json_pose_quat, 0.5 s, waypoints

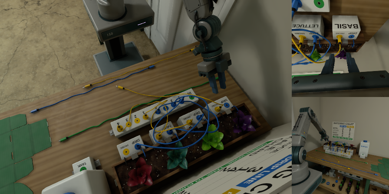R 756 189 179, 70 7 -71, -10 99 -1, 29. Camera 891 -186 714, -37 18 -91, 43 90 0
{"arm": {"position": [0.756, 0.189, 0.179], "rotation": [0.380, -0.050, 0.923, 0.016], "gripper": 0.029}}

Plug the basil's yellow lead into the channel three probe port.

{"arm": {"position": [0.707, 0.133, 0.262], "rotation": [0.211, -0.133, 0.968, -0.028]}}
